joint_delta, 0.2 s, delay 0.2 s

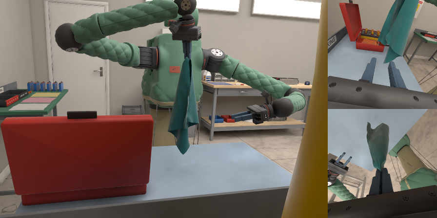R joints 101 45 -77 115 -57 98 -64, 604 -112 492, -24 19 -95, -64 -77 0, 3. L joints 54 52 -63 108 138 -52 -74, 695 92 240, -15 -96 -24, -99 16 0, 30. Torso joints 758. Base. Camera 1623 -450 504, -95 23 -22, 22 97 4

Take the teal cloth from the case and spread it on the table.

R511518488511490460601498 L499500500500500500499500 T501 B500500500
